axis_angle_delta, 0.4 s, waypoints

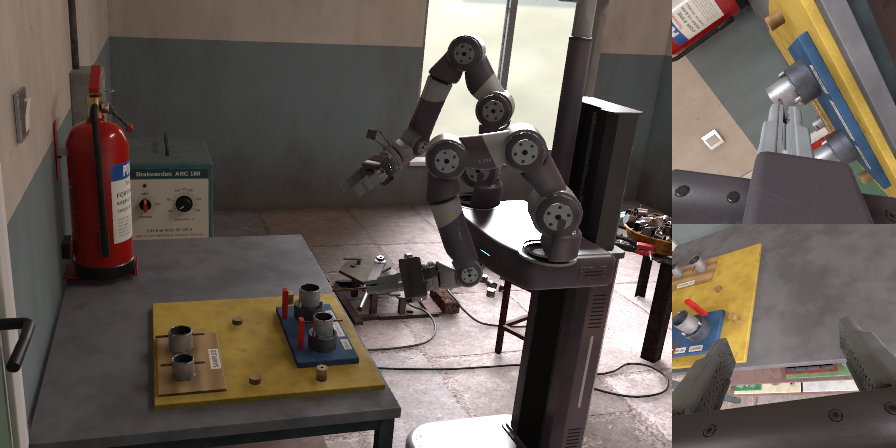R 401 -243 232, 83 20 -52, 13 -98 -17, 94. L 433 78 90, 95 -21 -23, -3 68 -73, 4. Base. Camera 920 1513 760, -25 -91 -33, -97 25 5

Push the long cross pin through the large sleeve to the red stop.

right position: 0.0 0.0 0.0
left position: 2.1 0.3 -0.2; rotation: 0.66 -0.75 0.02 3.1; gripper: 0.0
base: 0.0 0.0 0.0
